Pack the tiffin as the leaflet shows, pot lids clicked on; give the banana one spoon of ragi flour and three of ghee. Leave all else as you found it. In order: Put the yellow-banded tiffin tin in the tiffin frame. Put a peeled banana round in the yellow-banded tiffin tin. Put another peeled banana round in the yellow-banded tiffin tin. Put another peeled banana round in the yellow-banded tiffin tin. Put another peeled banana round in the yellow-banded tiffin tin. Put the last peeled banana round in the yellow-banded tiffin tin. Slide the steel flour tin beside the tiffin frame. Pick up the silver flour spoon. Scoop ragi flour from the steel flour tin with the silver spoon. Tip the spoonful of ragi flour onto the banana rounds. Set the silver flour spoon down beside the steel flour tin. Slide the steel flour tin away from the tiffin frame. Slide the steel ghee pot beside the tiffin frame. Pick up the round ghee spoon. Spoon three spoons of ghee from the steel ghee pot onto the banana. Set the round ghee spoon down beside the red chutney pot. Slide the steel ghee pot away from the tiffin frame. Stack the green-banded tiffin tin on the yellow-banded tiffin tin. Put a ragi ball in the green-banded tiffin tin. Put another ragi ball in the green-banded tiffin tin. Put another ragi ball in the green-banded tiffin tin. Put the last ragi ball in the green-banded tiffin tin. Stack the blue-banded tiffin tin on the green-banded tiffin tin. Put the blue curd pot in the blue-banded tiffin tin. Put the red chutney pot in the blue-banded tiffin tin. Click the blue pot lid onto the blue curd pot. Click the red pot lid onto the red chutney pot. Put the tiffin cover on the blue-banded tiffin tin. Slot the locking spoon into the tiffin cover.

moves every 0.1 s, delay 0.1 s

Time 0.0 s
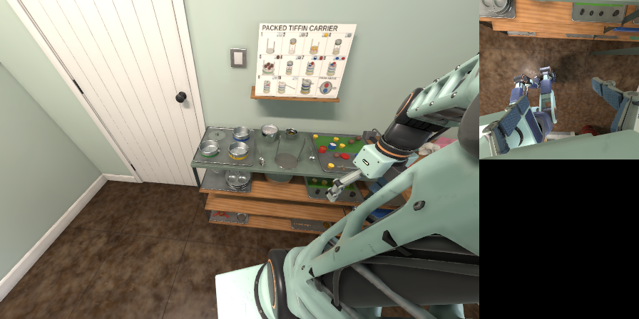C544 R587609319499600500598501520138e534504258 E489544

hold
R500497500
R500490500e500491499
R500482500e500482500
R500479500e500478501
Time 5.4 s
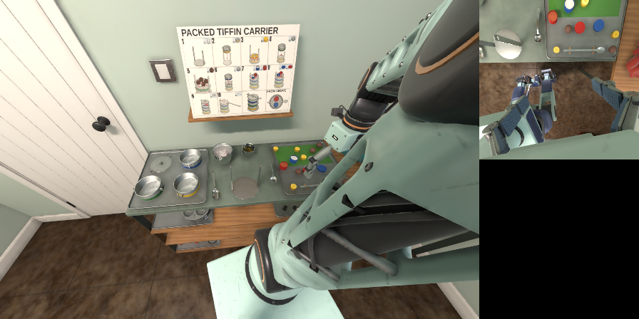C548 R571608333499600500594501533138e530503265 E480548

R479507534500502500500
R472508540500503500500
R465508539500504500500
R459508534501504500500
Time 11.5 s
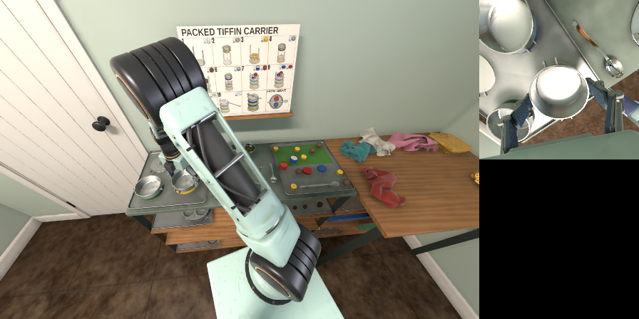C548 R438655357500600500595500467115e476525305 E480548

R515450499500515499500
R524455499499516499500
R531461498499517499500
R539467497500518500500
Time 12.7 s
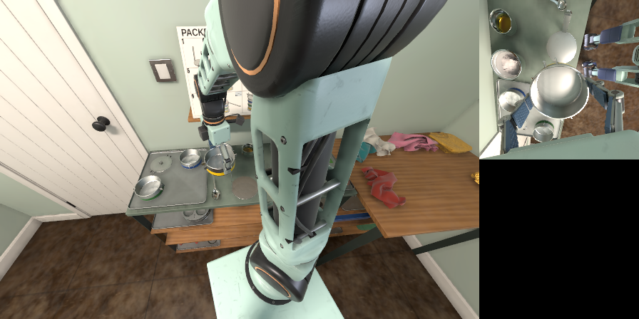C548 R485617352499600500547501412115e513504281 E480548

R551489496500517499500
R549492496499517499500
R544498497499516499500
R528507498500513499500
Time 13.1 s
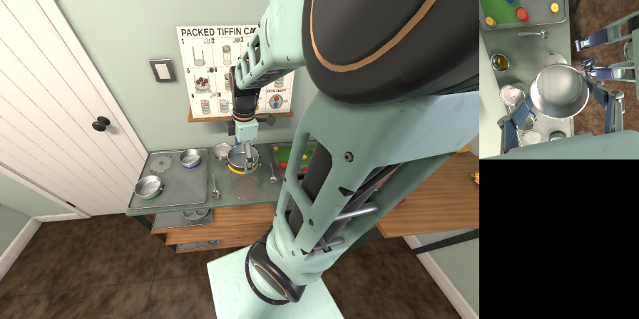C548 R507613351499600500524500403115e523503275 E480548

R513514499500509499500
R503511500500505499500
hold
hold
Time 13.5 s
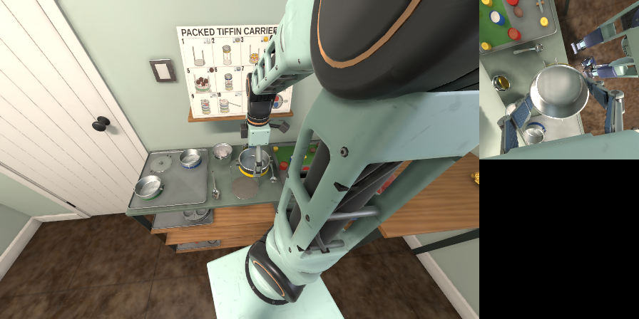C548 R515617350500600500509500400115e524503275 E480548

hold
R500500501
hold
hold
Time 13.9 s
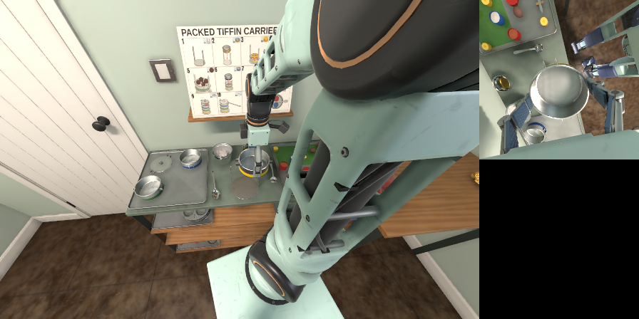C548 R515617350500600500509500400115e524503275 E480548

hold
R492501507
R484502514
R481505517
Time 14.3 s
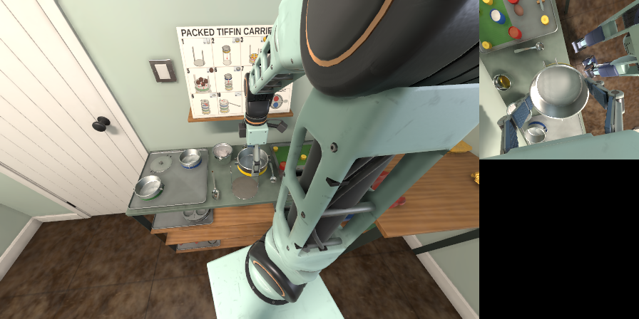C548 R511618353500600500509500400115e520503279 E480548

R485507514
R491510508
R497512503
R499514501
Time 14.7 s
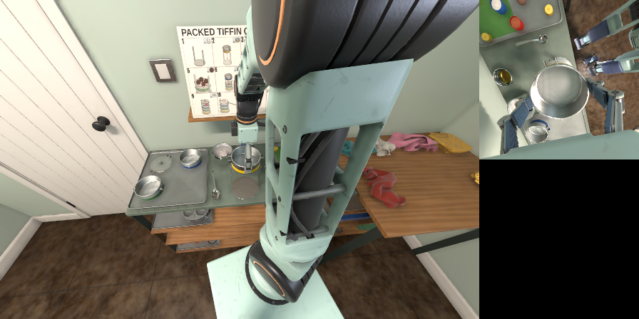C548 R507621357500600500509500400115e515504284 E480548

R500516500
R500521500
R500526500
R500528500
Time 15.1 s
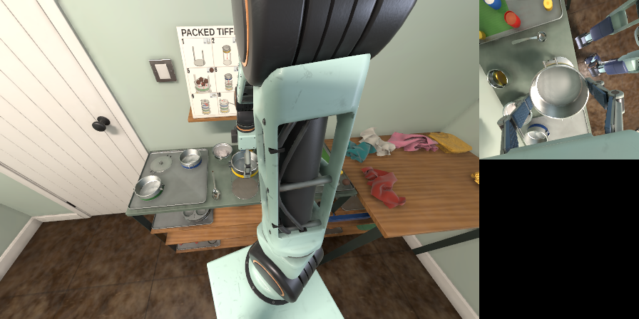C548 R507630357500600500509500400115e512505288 E480548

R500530499
R500534500e482510522
R499540500500499501500
R499543500
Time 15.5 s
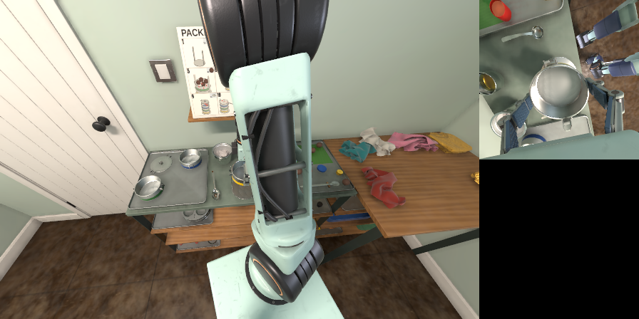C548 R507644357500600500509500400115e505509297 E480548

R500542500
R500534500
R499525500
R500517500
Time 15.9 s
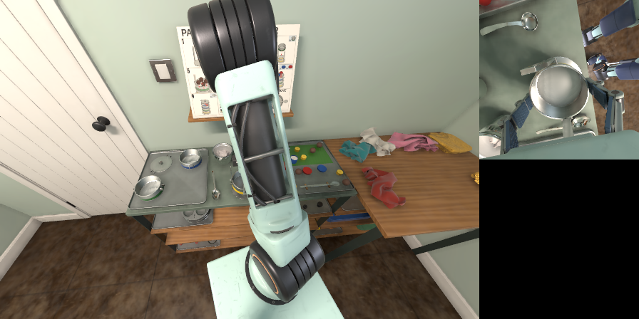C548 R507661357500600500509500400115e499516310 E480548

R500512499
R499506499
R500502500
R500502500
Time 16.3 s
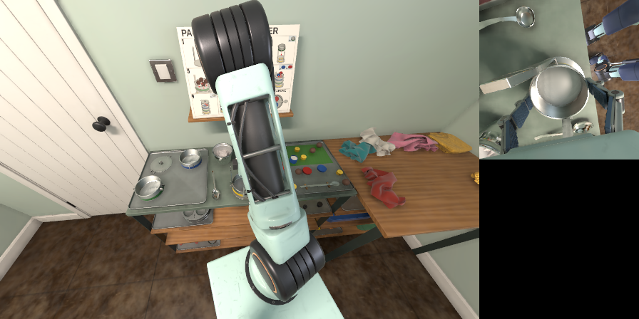C548 R507665357500600500510500400115e499519315 E480548

hold
R500502500500500500516
hold
hold
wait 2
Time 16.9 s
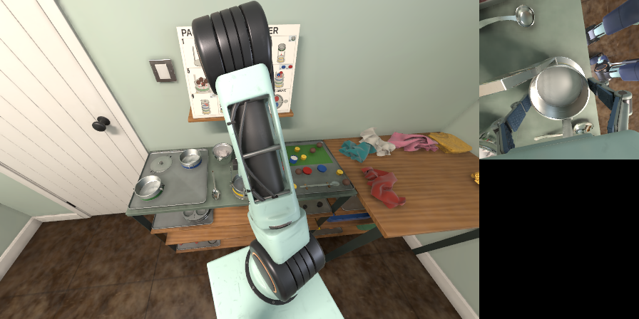C548 R507666357500600500510500400131e499519315 E480548

hold
R500498500
R500489500
R500478500500500500497
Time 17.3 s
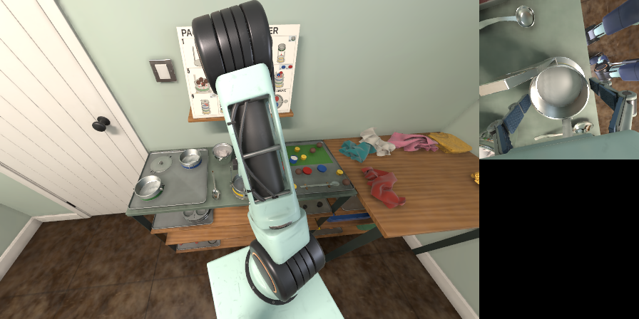C548 R507665357500600500510500400131e499519315 E480548

R503471500501497499500
R507472501501493499492
R511483504502488499500
R514494508503484498490
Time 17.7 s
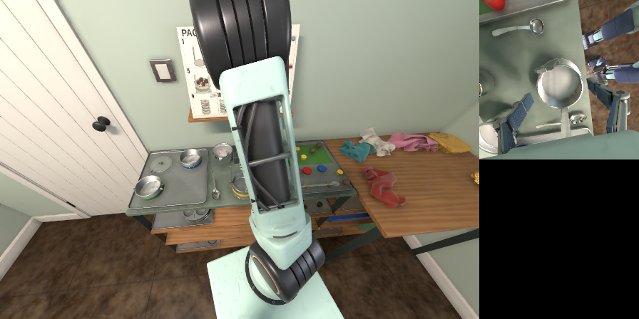C548 R509653357500600502517502401121e502513306 E480548

R516499509503482498500
R516500510503482498489
R515500510503482499500
R515500511504482499489
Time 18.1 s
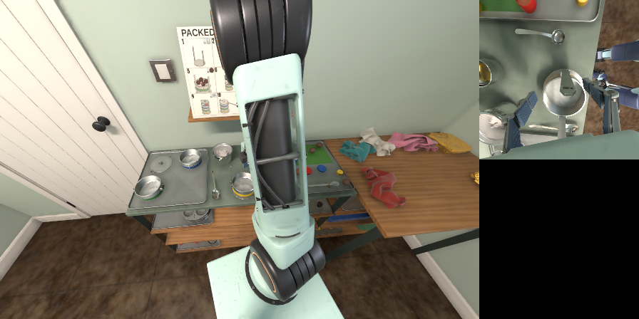C548 R516653361502600507543505410104e506512306 E480548

R515500512504482499500
R515500512504482499490
R515500513504482499500
R514499514504482499491
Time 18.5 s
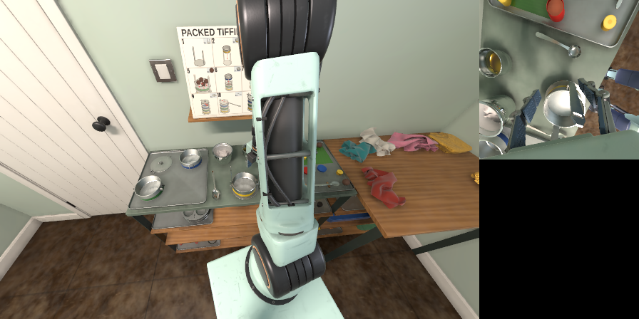C548 R522653366500599513566509426089e512512307 E480548

R513500514504483499500
R514500515505483499491
R514500515505482499500
R514500515504482499492
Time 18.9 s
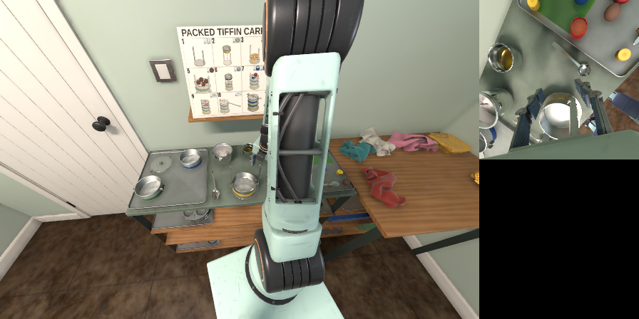C548 R529653373498598519584512447074e520512310 E480548

R513501515504482499500
R514501516504482500493
R514500516505482500500
R514500517505482500494
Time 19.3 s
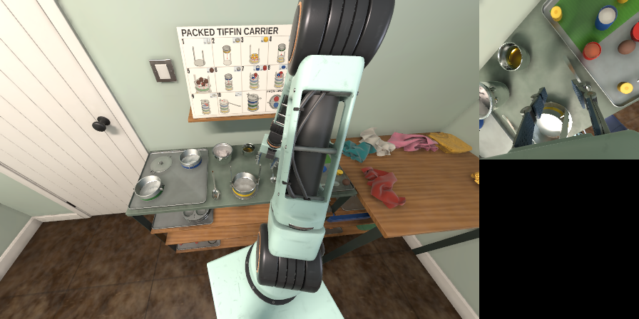C548 R535653380493597523595513472061e529514312 E480548

R513501517504483500500
R513501519505483500493
R513501518505482500500
R514501518505482500493
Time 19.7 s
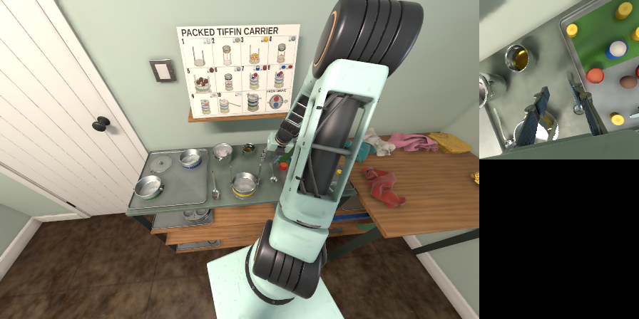C548 R540653387487595527599514500049e541517315 E480548

R514501519505482500500
R514502519504482500500
R513502520504483500500
R513502520505482500500
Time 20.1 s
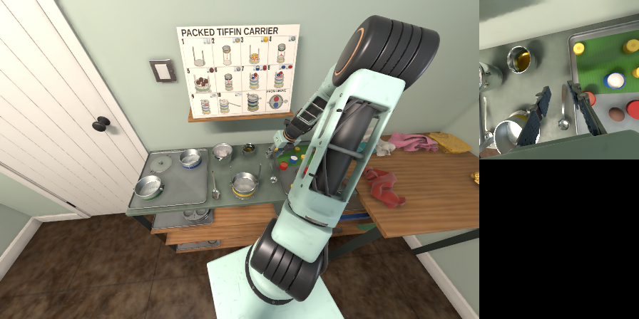C548 R546654396479594528595513528043e552523318 E480548

R513501521505482500500
R513501521505482499497
R512501521504483499500
R512501522504483499500
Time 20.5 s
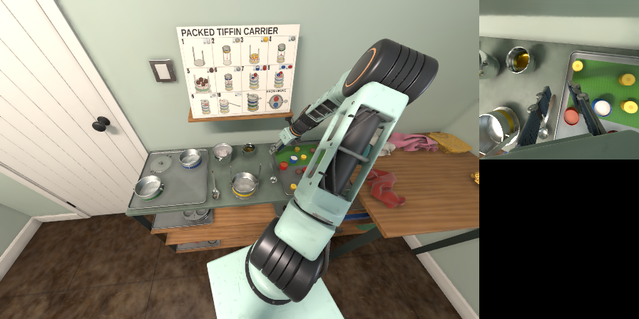C548 R551655405472592527584510554040e562530321 E480548

R510500522504482499500
R508499522504482498500
R507497523503483496500
R504495523502484496500
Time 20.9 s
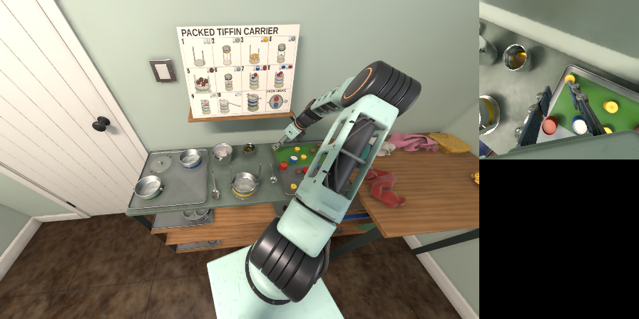C548 R556654415467591523566505575040e568540326 E480548

R501497519502487496500
R501501513501491497500
R500501507
hold
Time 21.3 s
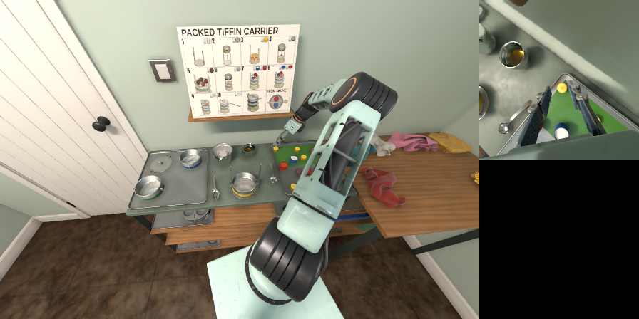C548 R557653422468593519552501586040e567547332 E480548

R500500500501500500500
hold
hold
hold
R502508499
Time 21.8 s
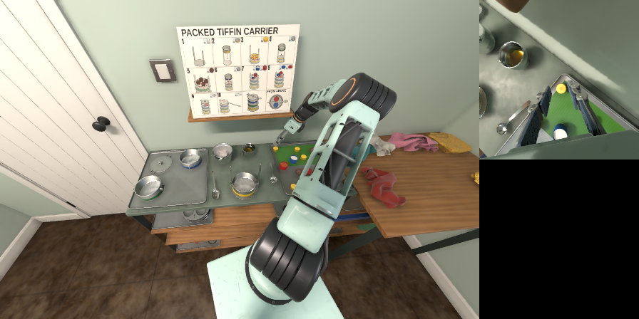C548 R557653422468593520552500586040e567547333 E480548

R504517499
R504525499
R503527500
R501524500
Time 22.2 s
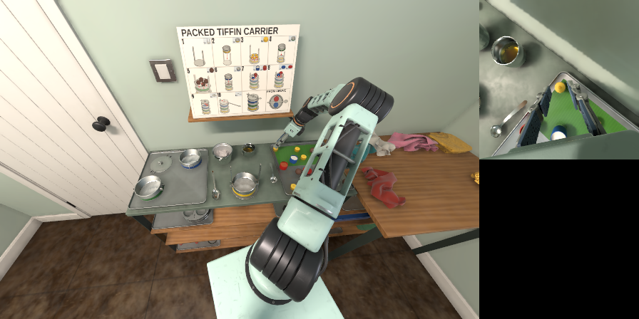C548 R558661422468593519552500586040e569552335 E480548

R500515500
R500507500
hold
hold
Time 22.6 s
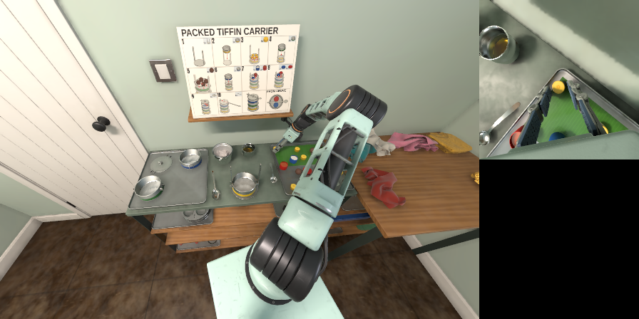C548 R558667422468593519552500586040e570555336 E480548

R500500500500500500486
hold
hold
hold
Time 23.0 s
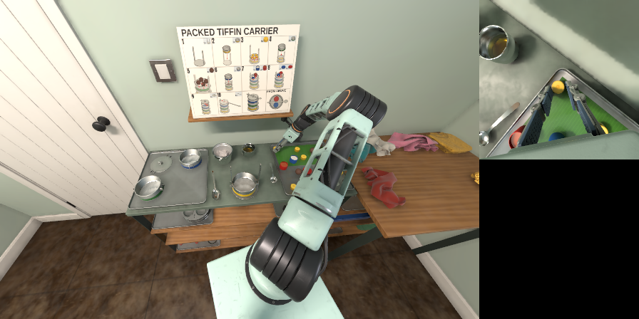C548 R558667422468593519552500586028e570555336 E480548

R500498499500500500497
R500490496500501500500
R500481491500502500500
R496477476500505500500
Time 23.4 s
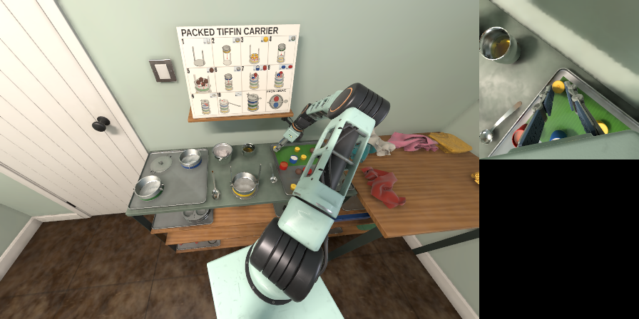C548 R558665421468593520553500585028e570553335 E480548

R489479463500509500500
R481481459500512500500
R474482461499513500500
R468483463499514500500
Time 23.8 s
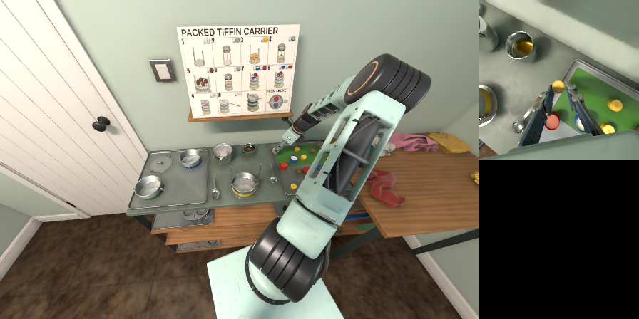C548 R552656405472593525565499576028e567536324 E480548

R466485466499514501500
R464486467499514501500
R463485467499514501500
R463485468499514500500
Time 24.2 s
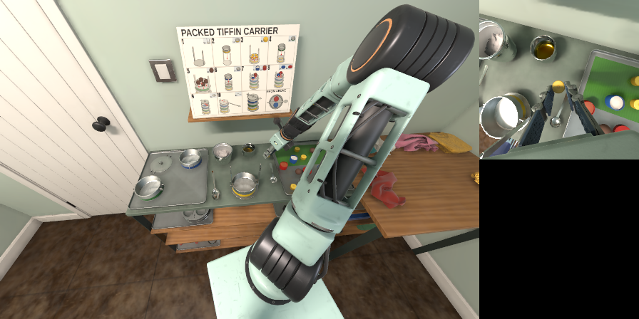C548 R537649390478593531580499560028e555520312 E480548

R463485468499514500500
R462485468499514501500
R464487469499514501500
R468491472499513500500
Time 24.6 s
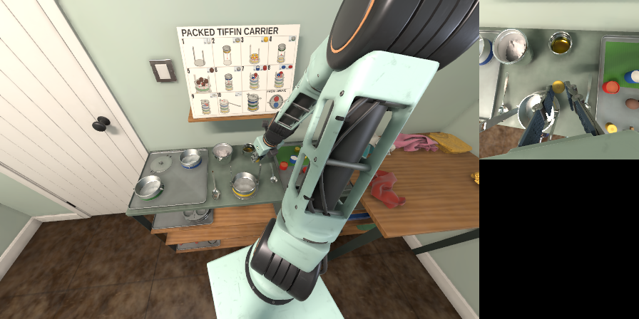C548 R519642374486592535593500538028e534508297 E480548

R472495475499512500500
R476500479499512500500
R483511485499511500500
R487520490499510500500
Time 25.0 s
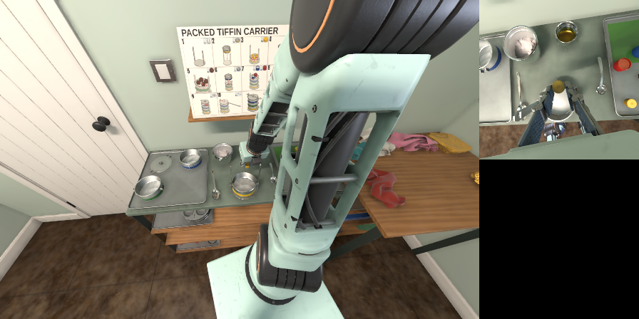C548 R510642366493593537598500521028e522505291 E480548

R490524492499509500500
R494521495500507500500
R498518498500505500500
R500510500
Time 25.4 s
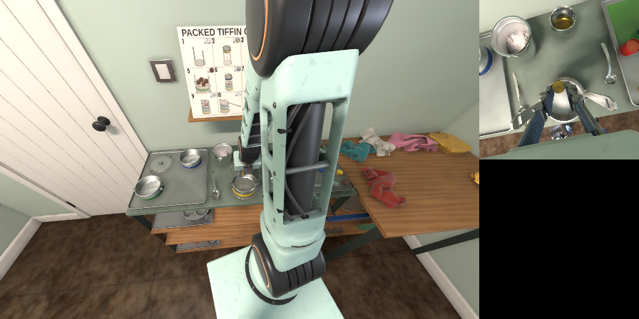C548 R507650363496593537599500511028e515507297 E480548

hold
R500500499
hold
hold
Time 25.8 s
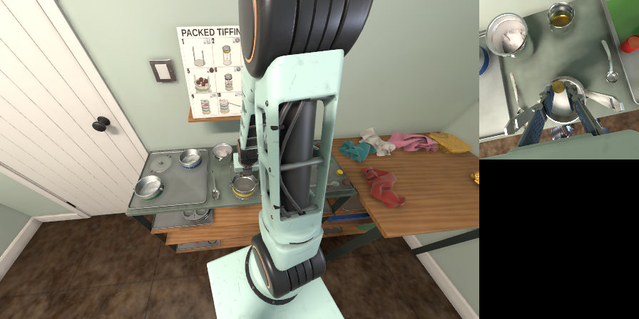C548 R507652363497593537600500510028e513508299 E480548

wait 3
R499500500
hold
hold
R500501500
R500508499
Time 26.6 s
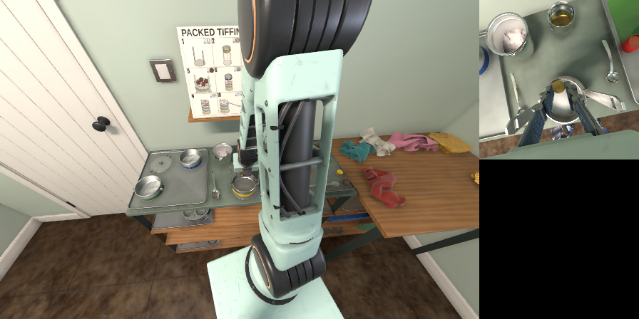C548 R507652363497593537600500510028e513508299 E480548

R500517499
R500524499
R500526499e491515528
R500522499
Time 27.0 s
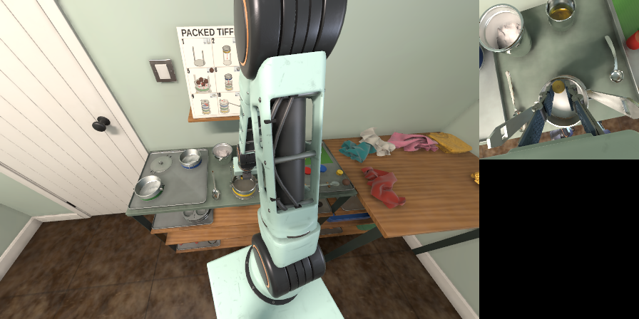C548 R507660363497593537600500510028e510513310 E480548

R499515500501501501506
R500507500
R501502499500500500500
hold
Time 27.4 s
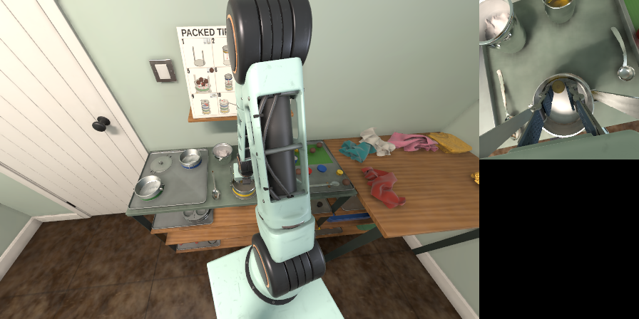C548 R507666363496593538600500509034e509516314 E480548

R500498500
R500489501
R500478502
R499467506
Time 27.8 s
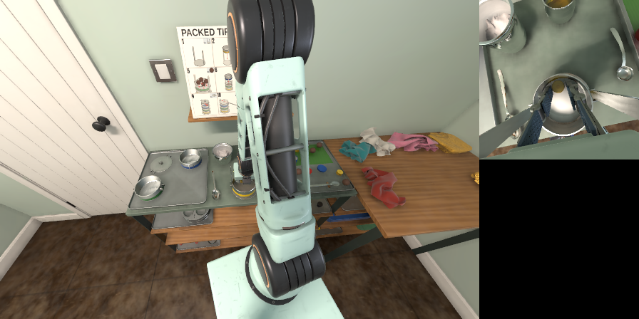C548 R507664362496593538600500509034e510515312 E480548

R501462514499500500503
R510469527497500499500
R521482536495500499503
R535492531494499500500
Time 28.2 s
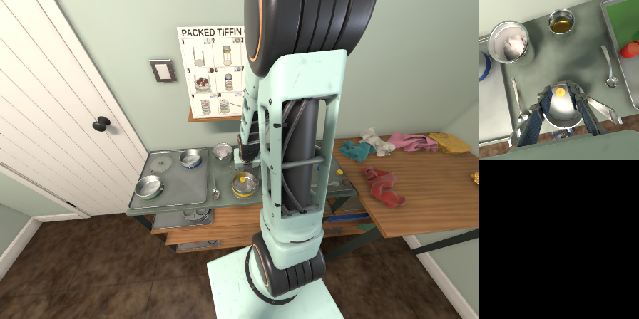C548 R509649371497594535600500509039e518509303 E480548

R547495518494499500500
R554497508495500500500
R554499504495500499504
R556500507495499499500
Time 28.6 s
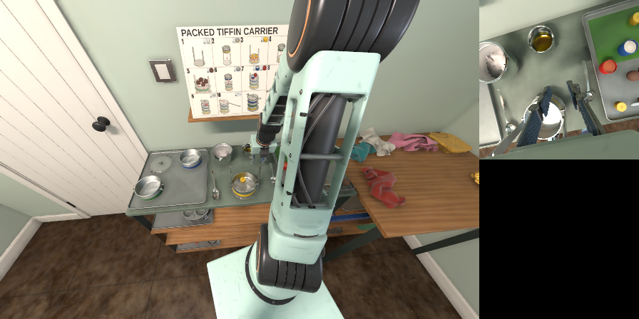C548 R526647378497596527599500510039e529511306 E480548

R555500512495499499500
R552501517495500499500
R550501522495500499500
R547501526495500499500
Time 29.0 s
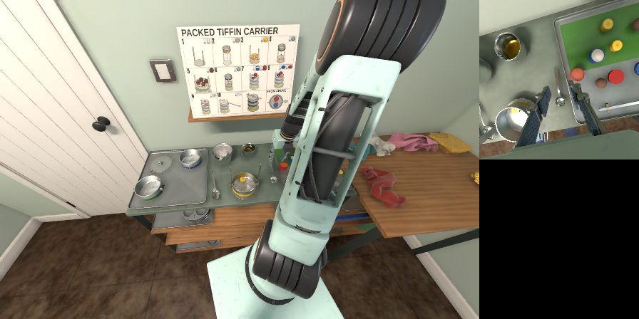C548 R550647383497598519599501511043e540515311 E480548

R546501530495500498503
R544501534495500498500
R541501535495500499504
R539502537496500499500
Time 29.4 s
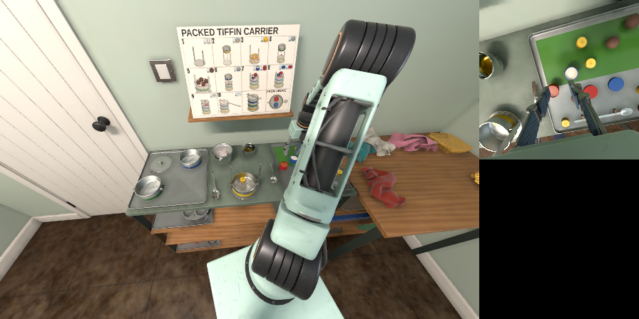C548 R570647396498599510599500512046e549525322 E480548

R536504540496499498500
R526508542496499498500
R516511543497500499500
R506513532498500499500
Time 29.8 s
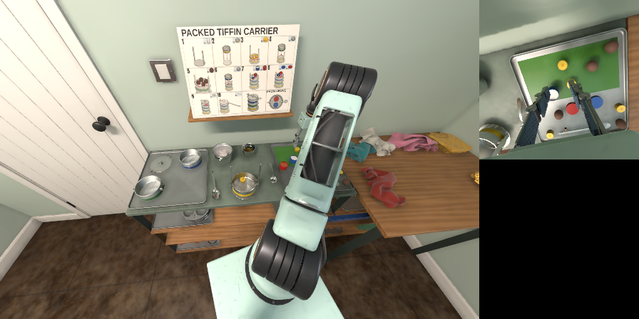C548 R586650415499600501599501513048e557550341 E480548

R500513520
R499508509501500499500
R500502503
R500500501
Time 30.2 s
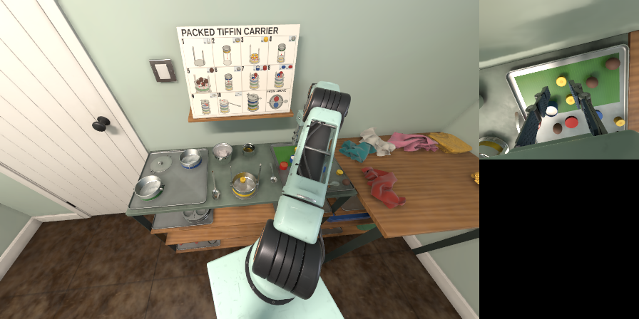C548 R587654422500600499599501513048e557558345 E480548

hold
hold
R501508501
R503516502
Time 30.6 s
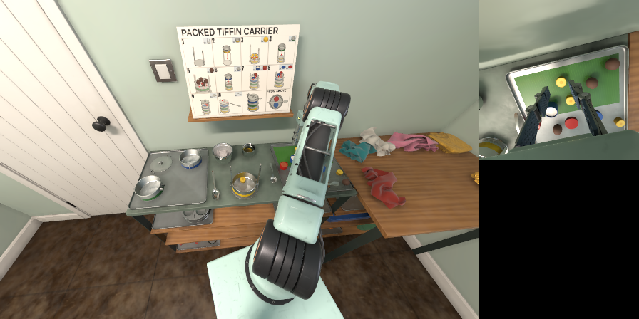C548 R587654423500600500599500513048e557559345 E480548

R503525502
R503527502
R502523501
R501516500
